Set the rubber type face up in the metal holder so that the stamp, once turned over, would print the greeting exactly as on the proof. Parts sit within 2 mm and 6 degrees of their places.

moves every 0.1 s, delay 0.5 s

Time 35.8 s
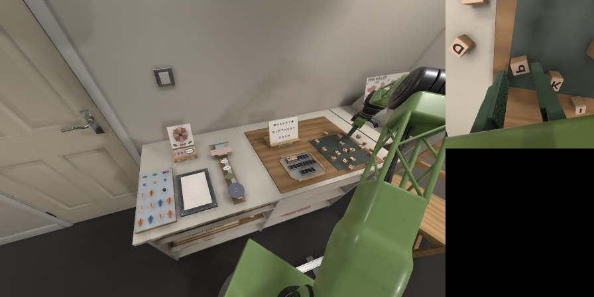C547 R709665432500600500424500435033e647551349

R500510499
R500508500
R500505501500500500467
hold
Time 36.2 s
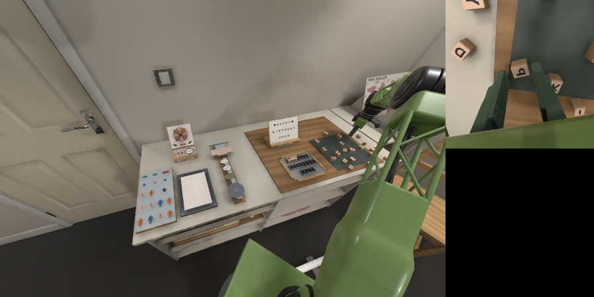C547 R710665431500600500424500435033e647550348

hold
hold
R500498500
R500492500
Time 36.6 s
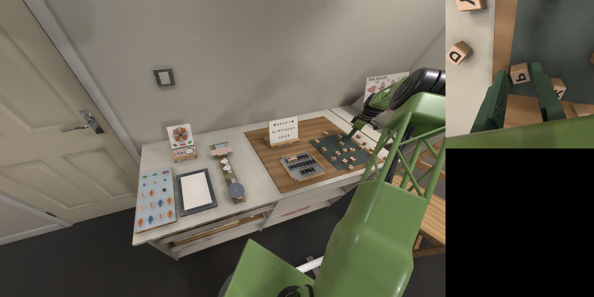C547 R710668431500600500424500435032e648552349

R500484499
R497477498500501500500
R493475497500504500500
R483480493500510500500
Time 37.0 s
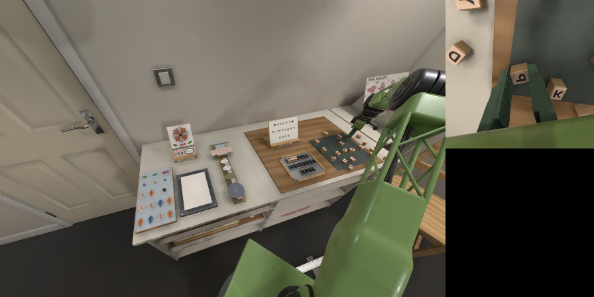C547 R710668431500600500424500435023e648552349

R471489487500516501500
R459495482500523501500
R451498478500528500500
R447500476500530500500
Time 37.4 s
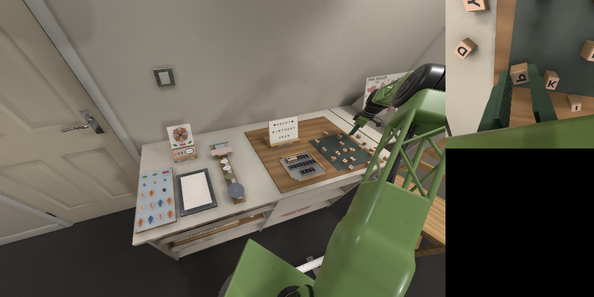C547 R709659430500600500423500437023e646546347

R447500475499530501500
R447500476499530501500
R446499477500530501500
R447499476500530501500
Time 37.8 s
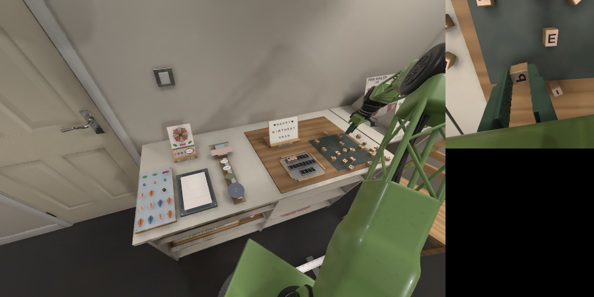C547 R695656424500600501408500461023e639536343

R447500476499531500500
R447500477499531500500
R447499477500530501500
R447500476500530501500
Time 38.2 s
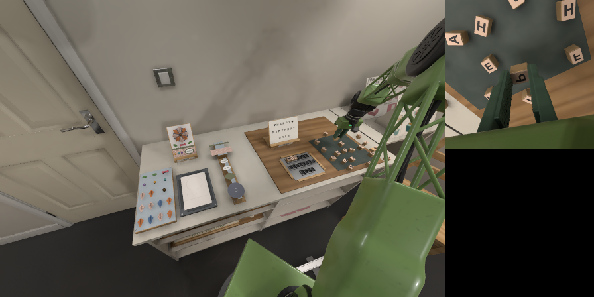C547 R668656412500600501401500511023e622518337

R447501476499530501500
R447503477500530501500
R449508477500530501500
R456511480499526500500
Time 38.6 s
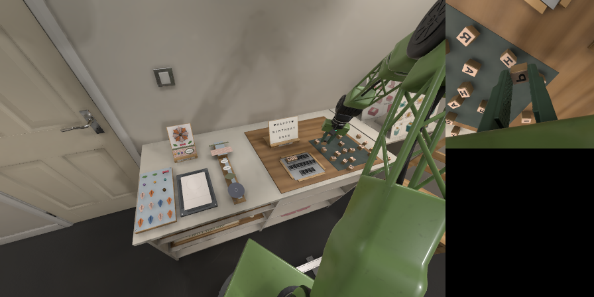C547 R645656402500600501417500555023e609508332

R465512485499520500500
R476510490500514501500
R486507493500508501500
R494504497500504500500
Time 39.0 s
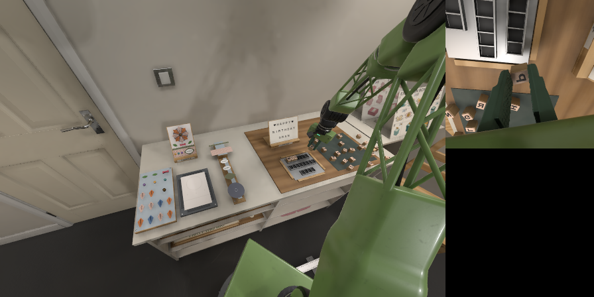C547 R624657393500600501445499584023e599502329

hold
R500500500
hold
R500499500
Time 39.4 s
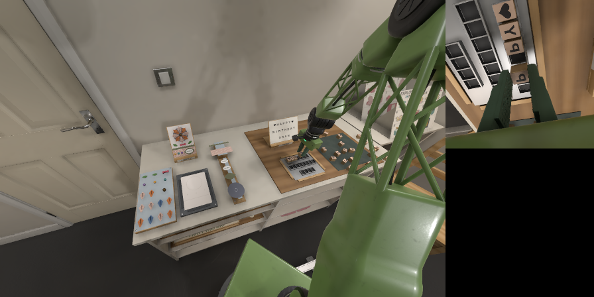C547 R610662386500600500471500596023e591500330

R500492500
R500484500
R503477501
R507475503
R517481508
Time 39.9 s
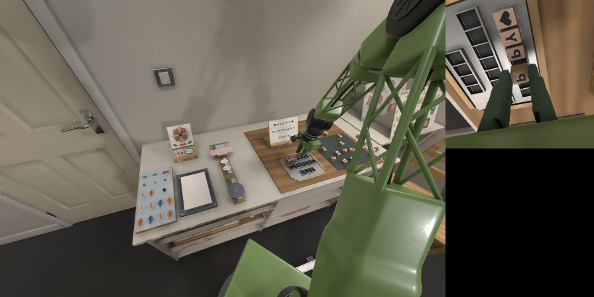C547 R609663386500600500472500596023e590500330

R529490513
R541497519
R549499522
R553500523
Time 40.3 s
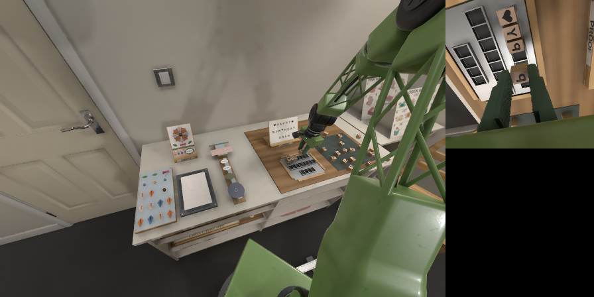C547 R611654387500600500472500596023e589495324

R553501523
R553500523
R553501524
R552501524
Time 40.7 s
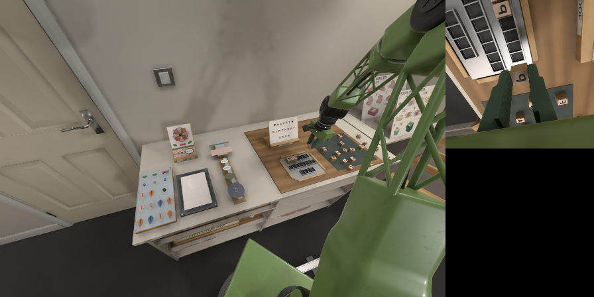C547 R627651394500600500472500596023e598499326

R552500524
R553500523
R553501523
R553501524
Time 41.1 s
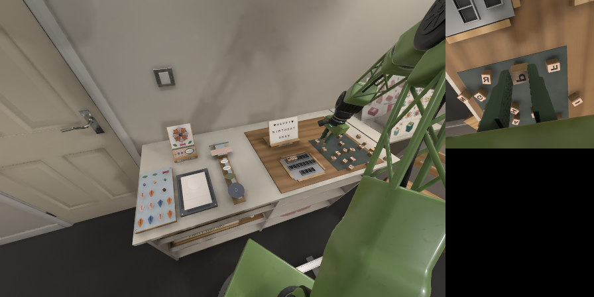C547 R651651404500600500472500596023e612508331

R552501524
R552504523500500500500
R551508523
R544512520
